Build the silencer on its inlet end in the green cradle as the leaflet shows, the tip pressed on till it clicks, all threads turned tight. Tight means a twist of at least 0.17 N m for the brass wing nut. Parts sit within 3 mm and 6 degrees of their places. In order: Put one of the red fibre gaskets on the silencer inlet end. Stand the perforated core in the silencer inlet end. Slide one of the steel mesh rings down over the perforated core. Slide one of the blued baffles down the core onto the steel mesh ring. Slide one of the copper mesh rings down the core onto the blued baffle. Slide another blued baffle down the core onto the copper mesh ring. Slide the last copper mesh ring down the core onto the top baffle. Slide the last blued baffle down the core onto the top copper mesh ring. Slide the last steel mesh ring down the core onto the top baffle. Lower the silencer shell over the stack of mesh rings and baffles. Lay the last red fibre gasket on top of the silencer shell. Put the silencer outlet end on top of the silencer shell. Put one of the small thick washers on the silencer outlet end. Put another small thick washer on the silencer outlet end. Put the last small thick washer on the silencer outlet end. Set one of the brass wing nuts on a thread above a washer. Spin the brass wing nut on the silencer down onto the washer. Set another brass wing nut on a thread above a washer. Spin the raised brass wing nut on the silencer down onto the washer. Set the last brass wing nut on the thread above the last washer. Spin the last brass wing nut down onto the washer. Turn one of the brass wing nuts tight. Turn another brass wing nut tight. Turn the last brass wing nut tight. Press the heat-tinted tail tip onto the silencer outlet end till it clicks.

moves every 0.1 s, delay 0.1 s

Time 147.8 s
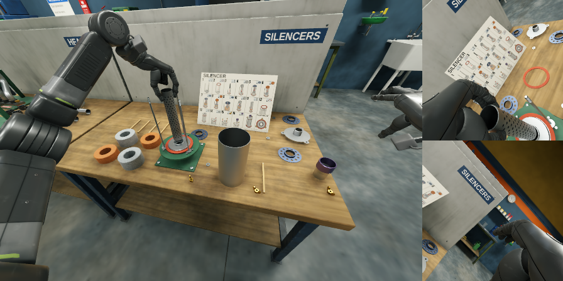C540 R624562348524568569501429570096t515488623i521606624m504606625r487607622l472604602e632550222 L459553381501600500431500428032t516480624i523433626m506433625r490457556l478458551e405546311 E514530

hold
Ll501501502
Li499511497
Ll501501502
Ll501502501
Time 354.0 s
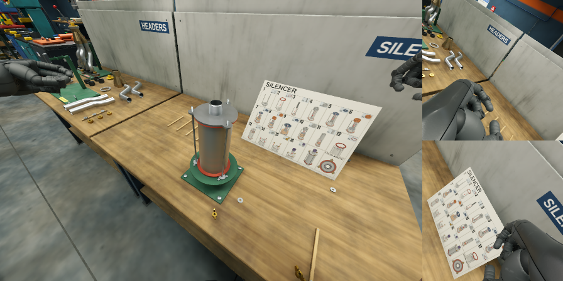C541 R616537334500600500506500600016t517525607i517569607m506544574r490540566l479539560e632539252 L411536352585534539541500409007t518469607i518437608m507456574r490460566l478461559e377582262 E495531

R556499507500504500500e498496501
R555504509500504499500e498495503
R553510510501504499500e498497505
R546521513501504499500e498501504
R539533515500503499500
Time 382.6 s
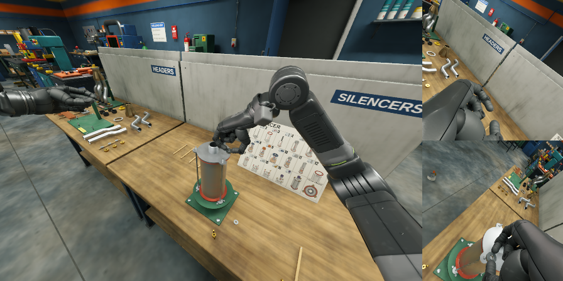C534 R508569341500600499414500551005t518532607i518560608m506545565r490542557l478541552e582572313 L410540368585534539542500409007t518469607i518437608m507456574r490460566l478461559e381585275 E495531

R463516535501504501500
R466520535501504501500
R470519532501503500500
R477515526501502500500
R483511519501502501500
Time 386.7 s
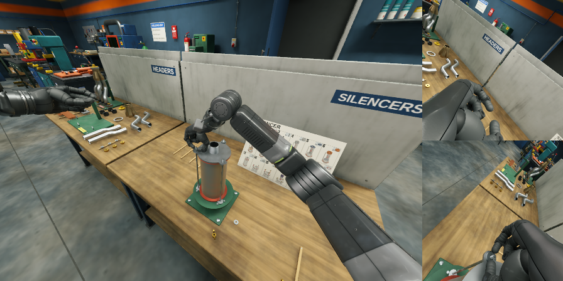C534 R486587363499600499418500558005t518532607i518560608m506545565r490542557l478541552e566577316 L410540367585534539541500409007t518469607i518437608m507456574r490460566l478461559e381585275 E495531

R501499499
hold
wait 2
Rt500502498i501497498
Rt500501500i500499500
Rt500499500i500501500
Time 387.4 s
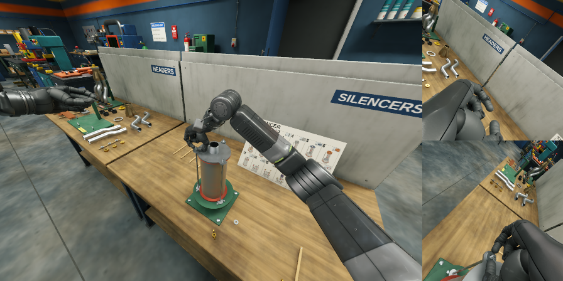C534 R486587363499600499418500558005t518532607i518560608m506545565r490542557l478541552e565577316 L410540367586534539541500409007t518469607i518437608m507456574r490460566l478461559e381585275 E495531

Rt500498500i500502500
Rt500497500i500503500
Rt500495500i499506500m500499503r500500502l500500502
Rt500497500m500499505r500499504l500499504
Rm500500506l500499503
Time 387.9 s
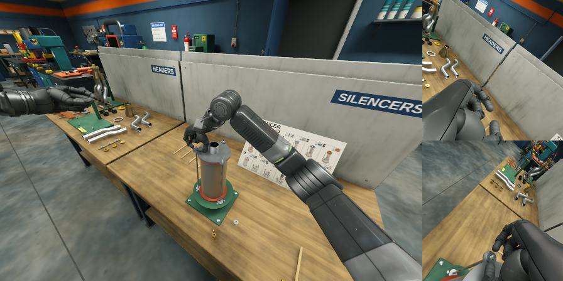C534 R486587363499600499418500558012t518527607i517566608m506544568r490542559l478541554e565577316 L410540367585534539541500409007t518469607i518437608m507456574r490460566l478461559e381585275 E495531

Rm500500506
Rr500500502l500500502
hold
Rm500500501r500500502
Rr500500502l501500502
Rm500500501r500500502
R501493499t500498500i500502500
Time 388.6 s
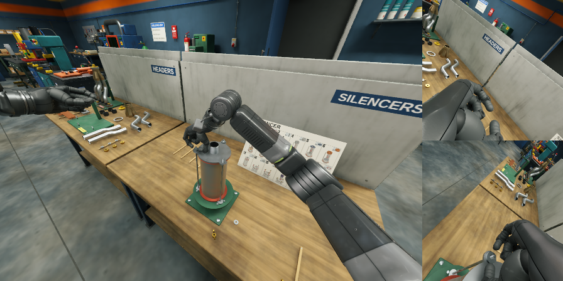C534 R486587363499600499418500558013t518527607i517567608m506543574r490541564l478540558e565577316 L410540367585534539541500409007t518469607i518437608m507456574r490460566l478461559e381585275 E495531

R501485499r500499501l500499501
R501474499r500499501
R501463499
R501453499l501500500
R501447499
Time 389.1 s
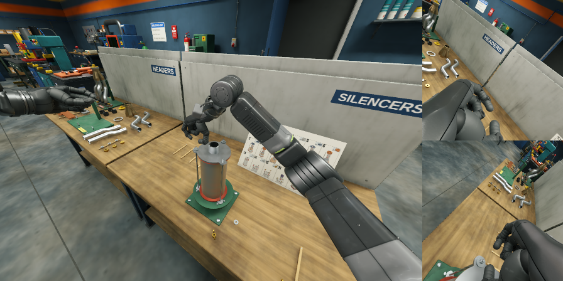C534 R486575363499600499418500558016t518525607i517569608m506543574r490540566l478539559e564571318 L410540367585534539541500409007t518469607i518437608m507456574r490460566l478461559e381585275 E495531

R501448498
R501452498e495460500
R501461498e497463499
R502470499e497473498
R502482499
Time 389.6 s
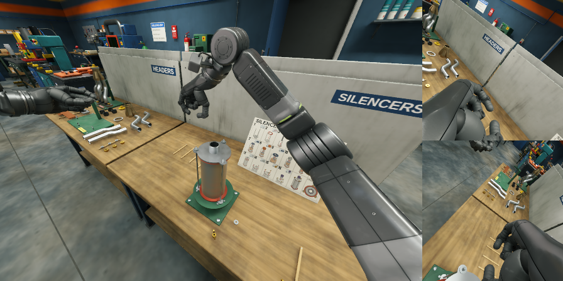C534 R486551363499600499419500558016t518525607i517569608m506543574r490540566l479539559e560552319 L410540367585534539542500409007t518469607i518437608m507456574r490460566l478461559e381585275 E495531

hold
hold
hold
hold
B500501499
B502506489
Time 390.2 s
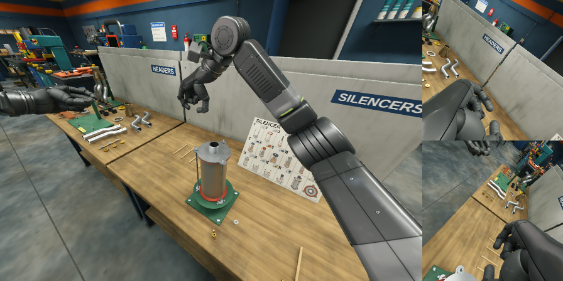C534 R486548363499600499418500558016t518525607i517569608m506543574r490540566l479539559e559548318 L410540367585534539541500409007t518469607i518437608m507456574r490460566l478461559e381585275 E495531

B505514473
B509523457
B512531444
B514535435
B515536433
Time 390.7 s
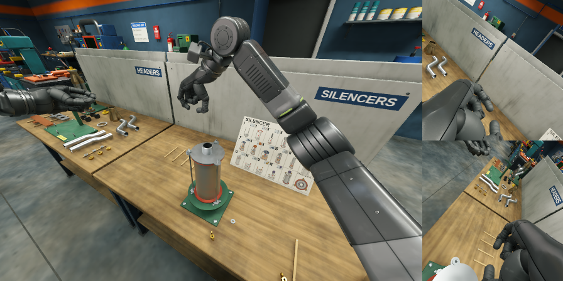C534 R486548363499600499418500558016t518525607i517569608m506543574r490540566l479539559e557548319 L409540368585534539542500409007t518469607i518437608m507456574r490460566l478461559e380585276 E495531

B514534437
B512530445
B508522459
B505513474
B502506488
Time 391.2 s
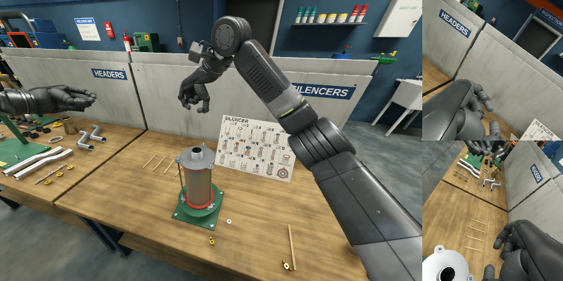C534 R487548363499600499419500558016t518525607i517569608m506543574r490540566l479539559e560548318 L410541367586534539541500409007t518469607i518437608m507456574r490460566l478461559e383585275 E495531

B500508487
B500516472
B501526454
B501533442
B501538435
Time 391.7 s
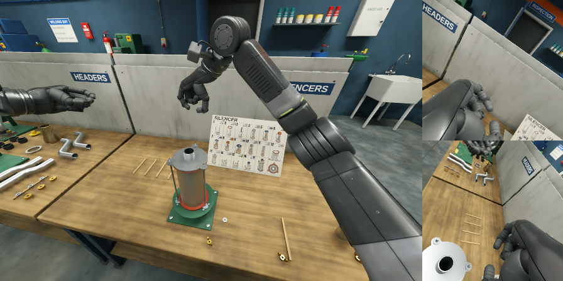C534 R486548363499600499418500558016t518525607i517569608m506543574r490540566l479539559e557548319 L409540367585535539542500409007t518469607i518437608m507456574r490460566l478461559e380585275 E495531

R499499499 B501538434
B502535439
B501529449
B501522461
B500512478
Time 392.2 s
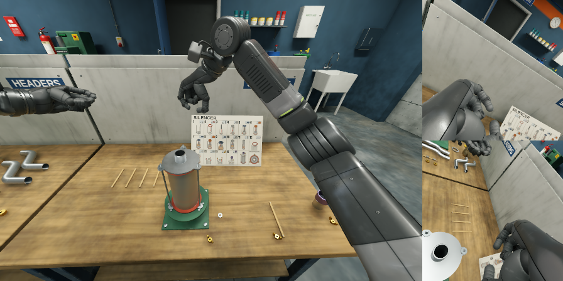C534 R487548363499600499419500558016t518525607i517569608m506543574r490540566l479539559e560548318 L410541368586534539541500409007t518469607i518437608m507456574r490460566l478461559e382585277 E495531

hold
hold
hold
hold
hold
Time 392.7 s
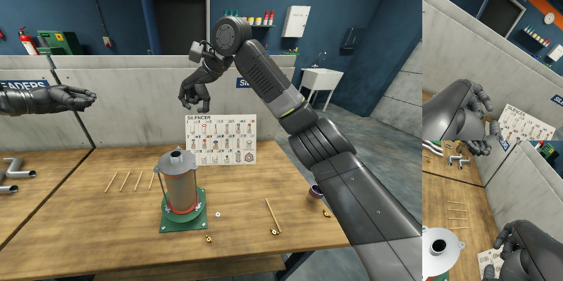C534 R487548363499600499419500558016t518525607i517569608m506543574r490540566l479539559e558548318 L410540367585534539541500409007t518469607i518437608m507456574r490460566l478461559e381585275 E495531

hold
hold
hold
hold
hold
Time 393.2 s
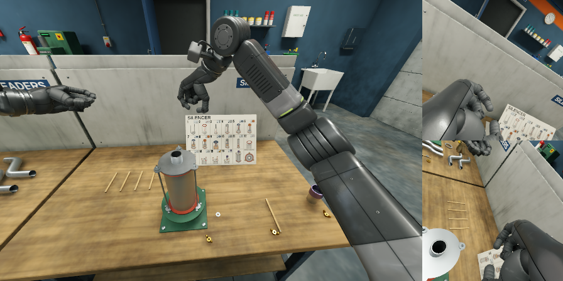C534 R486548363499600499418500558016t518525607i517569608m506543574r490540566l479539559e559548318 L410540367585534539542500409007t518469607i518437608m507456574r490460566l478461559e381585275 E495531

R505506500500501500500
R509515502500502500500
R514526505500503500500
R518532506500504500500
R521539507500505500500
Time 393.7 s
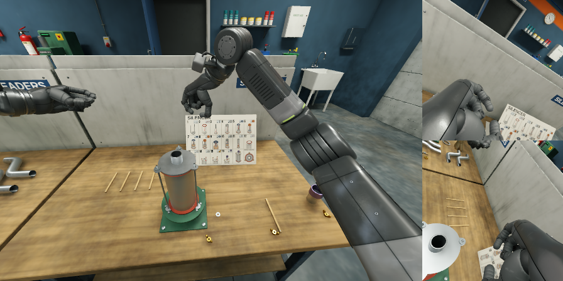C534 R490556364499600499420500561016t518525607i517569608m506543574r490540566l479539559e565556318 L410540367586534539541500409007t518469607i518437608m507456574r490460566l478461559e382585275 E495531

R523543508500506500500
R524546508500506500500
R523545507500506500500
R521547505500507500500
R520548501500508500500
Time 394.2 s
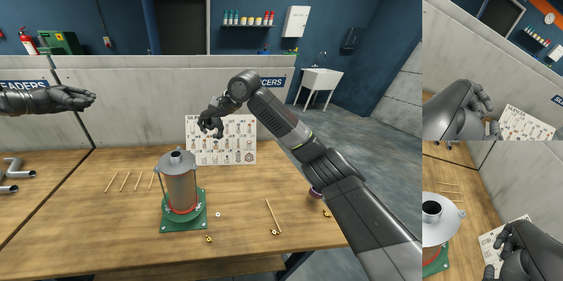C534 R500577368499600499427500568016t518525607i517569608m506543574r490540566l479539559e574569316 L410540367586534539541500409007t518469607i518437608m507456574r490460566l478461559e381585275 E495531

R517548496500508500500e522527487
R515548492501509500500
R512549488501511500500
R508548484500511500500
R505547480500512500500
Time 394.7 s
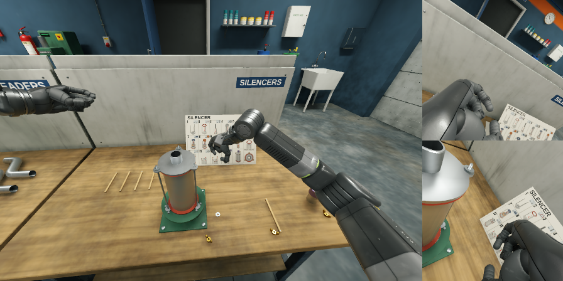C534 R509606365500600500440500580016t518525607i517569608m506543574r490540566l479539559e587587307 L410540367586534539541500409007t518469607i518437608m507456574r490460566l478461559e381585275 E495531

R503546476500512500500
R500545473500512500500
R499543471500513500500
R498543470500513500500
R498542471500512500500
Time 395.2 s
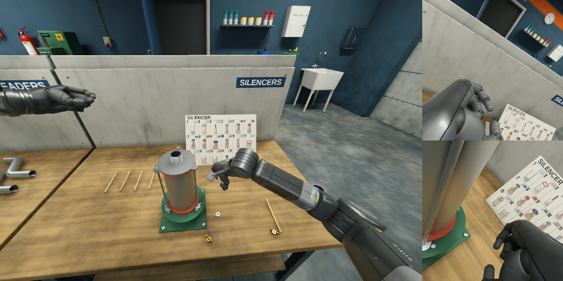C534 R509630352500600500460500592016t518525607i517569608m506543574r490540566l479539559e589602297 L409540367585534539541500409007t518469607i518437608m507456574r490460566l478461559e381585275 E495531

R498538474500511500500e498521485
R499533477500510500500
R499525482500508499500
R500518487500505499500
R500508493500503500500
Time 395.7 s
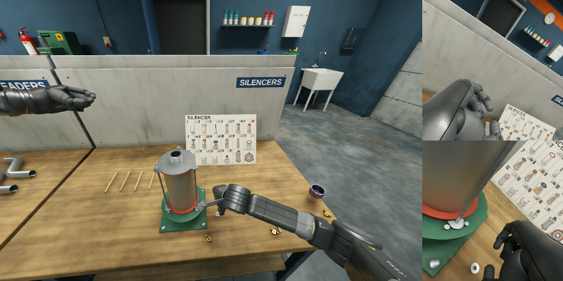C534 R508646341500600500476500597016t518525607i517569608m506543574r490540566l479539559e588610291 L410540368585534539541500409007t518469607i518437608m507456574r490460566l478461559e381585275 E495531

hold
hold
R501499500
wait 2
R501506499
R501512499
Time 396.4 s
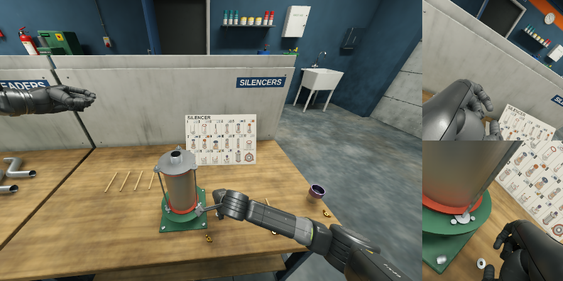C534 R508649340500600500478500598016t518525607i517569608m506543574r490540566l479539559e588612290 L410540368585534539541500409007t518469607i518437608m507456574r490460566l478461559e381585275 E495531

R501517499
R501517499
R501514499
R501510499
R501507499
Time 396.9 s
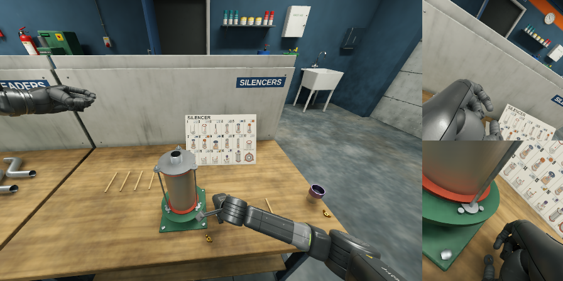C534 R508657340500600500478500598016t518525607i517569608m506543574r490540566l479539559e587614287 L410540368585534539541500409007t518469607i518437608m507456574r490460566l478461559e381585275 E495531

R501505499
R501502500
hold
R501500499
hold
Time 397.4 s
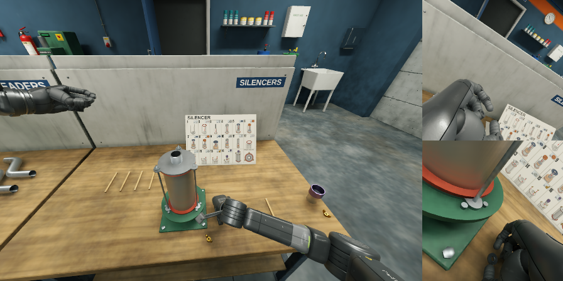C534 R508659340500600500478500598016t518525607i517569608m506543574r490540566l479539559e587615287 L409540368585534539542500409007t518469607i518437608m507456574r490460566l478461559e381585275 E495531

Rt499500500
Rt500505500i500495500
hold
Ri500495500
R501500499i501495500
Rt500501500i501495500
Rt500502500i501495500
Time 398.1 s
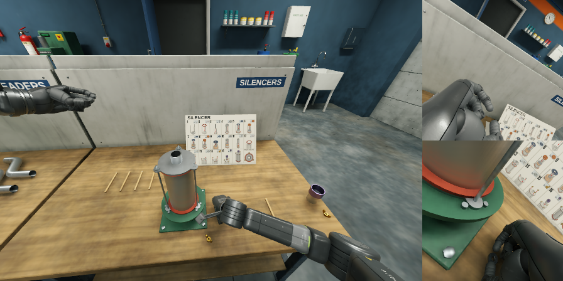C534 R508659340500600500478500598007t518530607i518562608m506543574r490540566l479539559e587615287 L410540368586534539541500409007t518469607i518437608m507456574r490460566l478461559e381585275 E495531

Rt500503500i500495500
Rt500500499i500499499
Rt500503498i500498498m500500498r500500498l500500498
Ri501497498m500500497r500500497
Rm500500497l501500497
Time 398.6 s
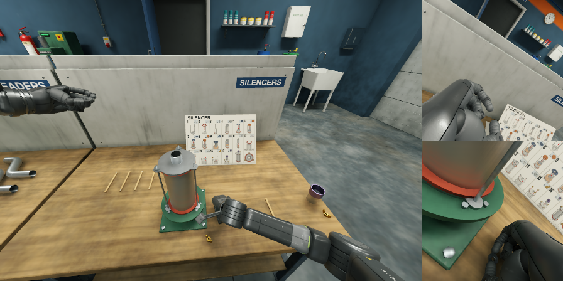C534 R508659340500600500478500598006t517531606i518560607m506543573r490540564l479539558e587615287 L410540368586534539541500409007t518469607i518437608m507456574r490460566l478461559e381585275 E495531

R501500500m500500497r500500497
Rm500500497r500500497l501501498
Rm500500497l500500498
Rm500500497r500500497l500500498
R501499499
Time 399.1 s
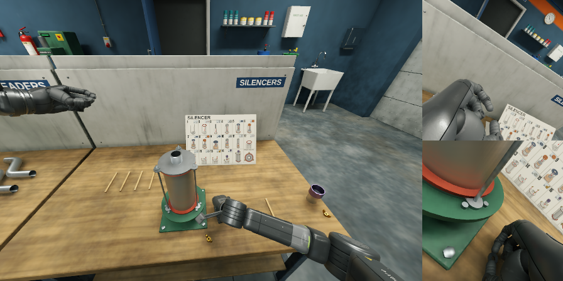C534 R508659340500600500478500598005t517532606i519560607m506544568r490540560l479540555e587615287 L410540368585534539541500409007t518469607i518437608m507456574r490460566l478461559e381585276 E495531

R501495499m500500497r500501498l500501498
R501489499
R501484500
R501482501500499500500i500495498m500501499r500501499l500501499
R499475503500496500500
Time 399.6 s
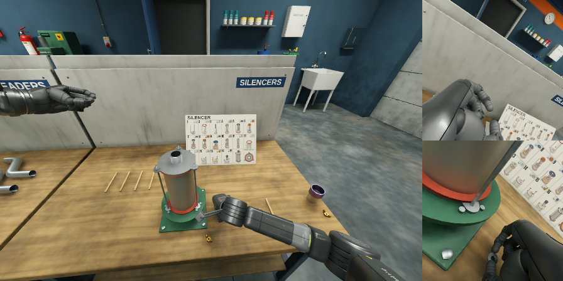C534 R508655340500600500478500598005t518532606i519560608m506544565r490541558l478540553e588613288 L410540368586534539541500409007t518469607i518437608m507456574r490460566l478461559e381585275 E495531

R497468507500494500500
R496459511500491500500
R494451514500488500500e500474522
R494447515500486500500
R494446515500486500500
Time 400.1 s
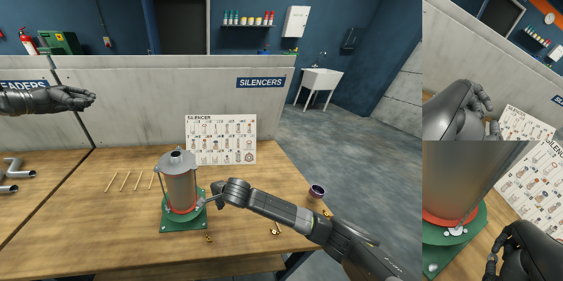C534 R505636345500600500464500593005t518532606i518560608m506545564r490542557l478541552e587603298 L410540368585534539542500409007t518469607i518437608m507456574r490460566l478461559e381585275 E495531

R493446515500486500500
R493446516500486500500
R494445517500486500500
R494446516500486501500
R493447514500486501500
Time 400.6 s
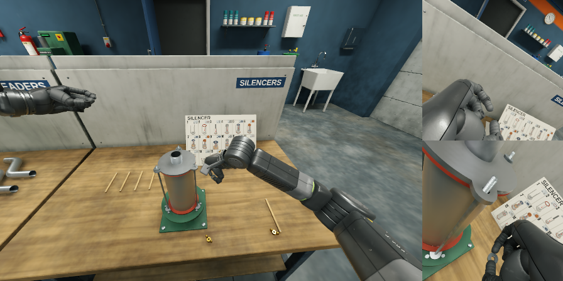C534 R502611353501600500443500582005t518532606i518560608m506545564r490542557l478541552e584591306 L410540368585534539542500409007t518469607i518437608m507456574r490460566l478461559e381585275 E495531

R493446513500484500500
R492450509500482500500
R491456505500481500500
R491466499501481500500
R491475494501482501500
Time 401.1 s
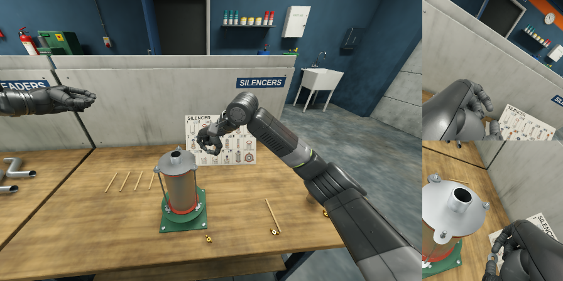C534 R497583359500600500419500559005t518532606i518560608m506545564r490542557l478541552e575574315 L410540367585534539542500409007t518469607i518437608m507456574r490460566l478461559e381585275 E495531

R492483489500481501500
R491490485500481500500
R491497481500481500500
R491502478500481500500
R492505477500481500500
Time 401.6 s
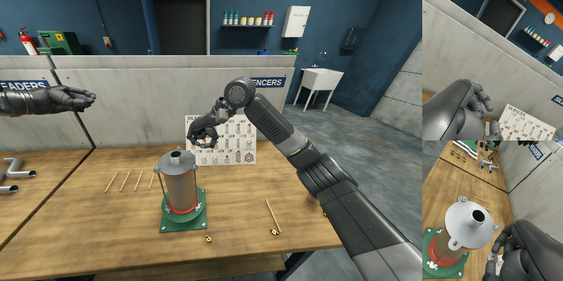C534 R491578352500600500404500528005t518532606i518560608m506545564r490542557l478541552e571573316 L410540367585534539542500409007t518469607i518437608m507456574r490460566l478461559e381585275 E495531

R491506476500481500500
R492506478500483500500
R493505480500485500500
R495503485500488500500
R497502489499491500500
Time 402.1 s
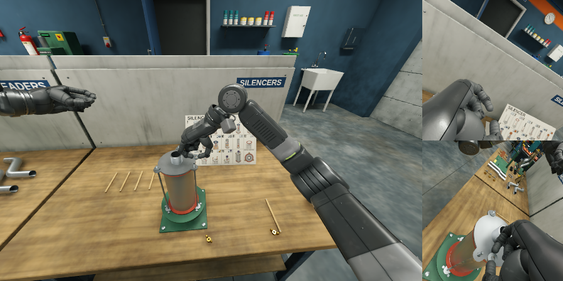C534 R487580342500600501400500500005t518532606i518560608m506545564r490542557l478541552e568575316 L410540367585534539541500409007t518469607i518437608m507456574r490460566l478461559e381585275 E495531

R499501493
hold
R501499499500500500500
hold
hold
R501500499497500500500
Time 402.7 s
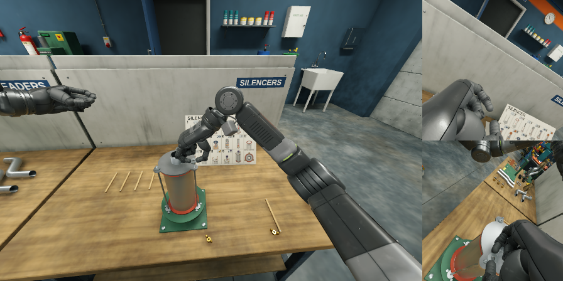C534 R486581340500600500400500492005t518532606i518560608m506545564r490542557l478541552e566576316 L410540367585534539541500409007t518469607i518437608m507456574r490460566l478461559e381585275 E495531

R501500499495500500500
R501501500493500501500
R501501500492500501500
R501501499492500500500
R501500499493500500500
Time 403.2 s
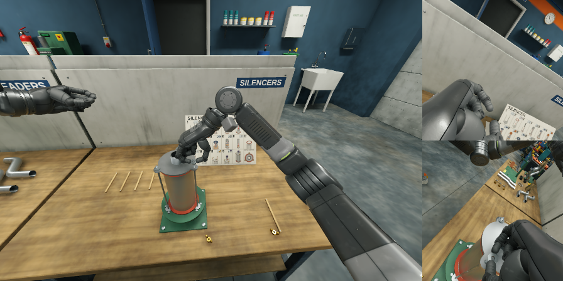C534 R486582339499599489400498492005t518532606i518560608m506545564r490542557l478541552e565577316 L410540367585534539542500409007t518469607i518437608m507456574r490460566l478461559e381585275 E495531

R501500499
hold
hold
hold
R502500499
R502502499500501501500e504499500
